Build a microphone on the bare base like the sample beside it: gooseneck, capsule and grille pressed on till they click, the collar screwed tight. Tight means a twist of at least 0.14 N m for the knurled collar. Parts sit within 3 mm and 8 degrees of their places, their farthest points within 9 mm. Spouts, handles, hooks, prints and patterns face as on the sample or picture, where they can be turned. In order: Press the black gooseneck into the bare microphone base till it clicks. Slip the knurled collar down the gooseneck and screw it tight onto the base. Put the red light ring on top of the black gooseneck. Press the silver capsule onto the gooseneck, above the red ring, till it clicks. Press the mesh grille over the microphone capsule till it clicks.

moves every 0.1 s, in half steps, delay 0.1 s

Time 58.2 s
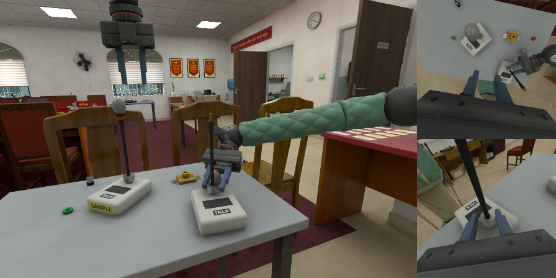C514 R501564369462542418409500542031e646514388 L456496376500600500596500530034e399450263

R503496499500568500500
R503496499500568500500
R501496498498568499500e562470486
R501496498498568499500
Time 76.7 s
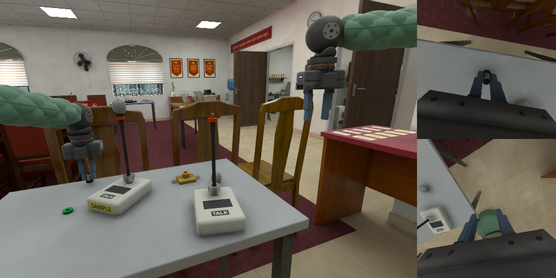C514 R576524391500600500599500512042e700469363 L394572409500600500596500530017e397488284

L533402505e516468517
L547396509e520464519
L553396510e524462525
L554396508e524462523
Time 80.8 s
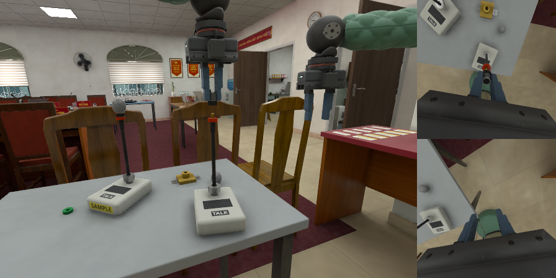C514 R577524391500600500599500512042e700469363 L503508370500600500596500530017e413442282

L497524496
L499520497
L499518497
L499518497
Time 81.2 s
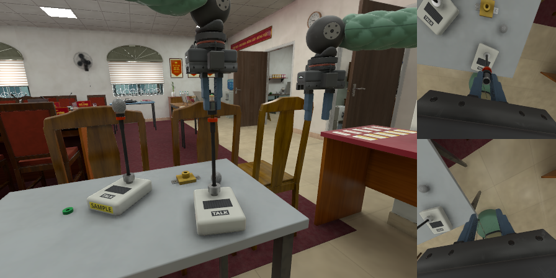C514 R577524391500600500599500512042e700469363 L502514370500600500596500530017e412445283

L499518497
L499518497e503508512
L499524497
L499524497
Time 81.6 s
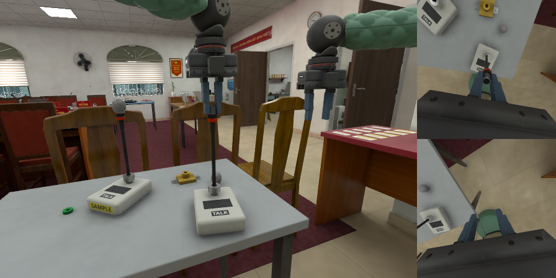C514 R577524391500600500599500512042e700469363 L503515370500600500596500530017e412445283

hold
hold
hold
L497516496
L497508496
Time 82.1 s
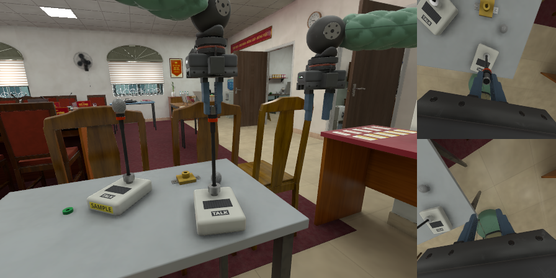C514 R577524391500600500599500512042e699469363 L503515370500600500596500530017e412445284

L499500497
L499494497
L499492497
hold
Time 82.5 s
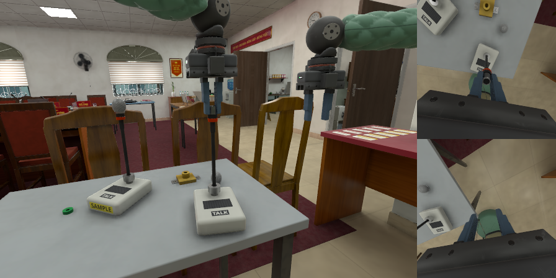C514 R577524392500600500599500512042e699469363 L503515371500600500596500530017e412446283

hold
hold
hold
R488502501 L499494497500500500521
R472508502500498500503
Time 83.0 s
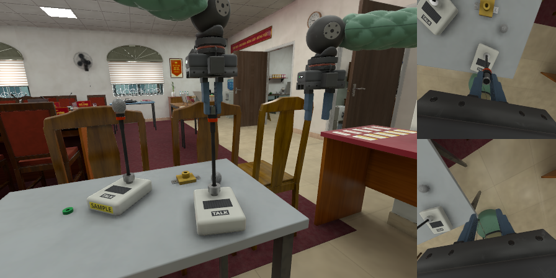C514 R577524391500600500599500512042e700469363 L503515370500600500596500530017e412446283

R447520508500494500500
R425530512500492500504e424502543 L497494496
R408538515502490501500e407504548 L497484496
R401540516502490501500e398510550 L498470495
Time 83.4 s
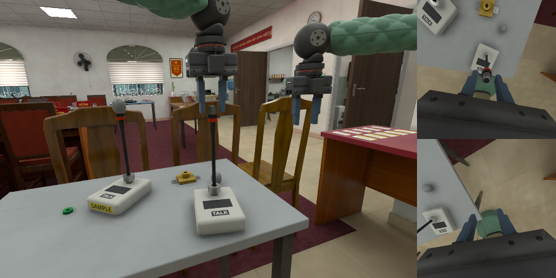C514 R565529394500600499599500516046e686469370 L502514370500600500596500530038e412445283

R396544516500490500500e393516550 L498448486
R398544517500490500504e391518545 L495440469
R398544517502488501500e390526542 L488460434
R403542517502488501500e396528536 L479500405
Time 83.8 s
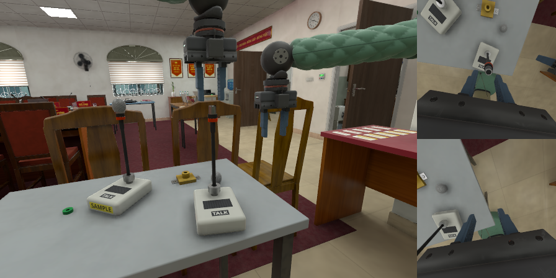C514 R543539398500600499597500524050e665471379 L502504366500600500596500530038e410442276

R399544515502490501500e393532533 L476530393
R397546519502490501504e390534529 L477546396e456532441
R401544521502490501500e393536524 L479554401e457536446
R404548520499490502500e392538521 L482554400e456540443
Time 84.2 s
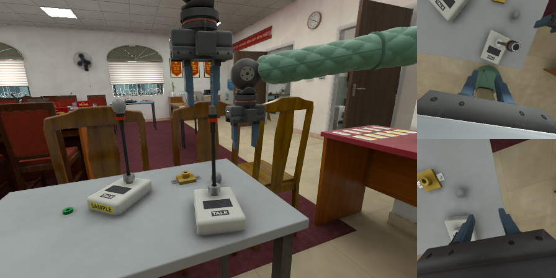C514 R525547401501600500595500530054e649475384 L497510348500600500596500529038e403445265

R417552515499490502500 L484550405e459542447
R437552511502492501500 L485544417e467538453
R463544507 L490532437
R486532502 L495518460
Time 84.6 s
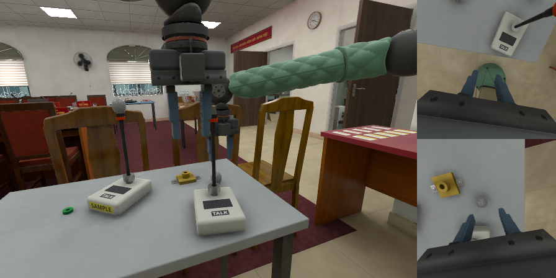C514 R507558405501600499593500537054e631481386 L493521329500600500596500530038e394453252

R502516501 L502506483
hold
L504498497
hold
